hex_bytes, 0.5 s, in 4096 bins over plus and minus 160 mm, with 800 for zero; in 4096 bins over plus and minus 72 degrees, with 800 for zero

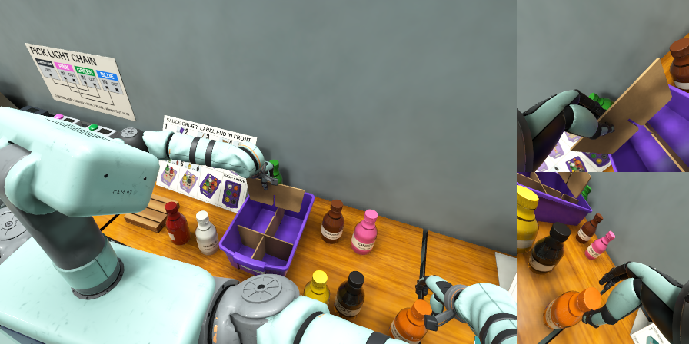R 357 671 313, 0 100 0, 9 0 100, 51, tips 13 7 105, 18 71 106, 3 70 106. L 5 628 672, 1 100 3, -38 3 -93, 0, tips 13 -33 105, 19 -45 105, 4 -46 105. Base. Camera 854, -2 65 76, 100 3 0

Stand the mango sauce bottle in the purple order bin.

8057FF90C8088028038BF8028478007FF79A800801782801814826A7E8277F780FFFF800800800800800800800800800800800800
